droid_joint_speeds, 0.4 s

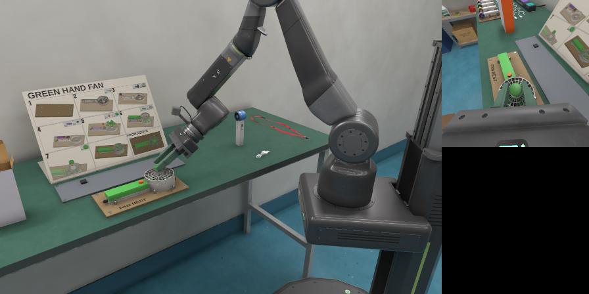R joints 16 41 98 92 33 56, 598 -25 880, 70 37 -62, 47 -88 0, 27. Torso joints 429. Base. Camera 312 840 1335, 11 -91 -41, -99 -12 0

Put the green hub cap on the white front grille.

[0.01, 0.06, 0.00, 0.08, 0.01, -0.10, 1.00, 0.000, 0.000, 0.000, 0.000]
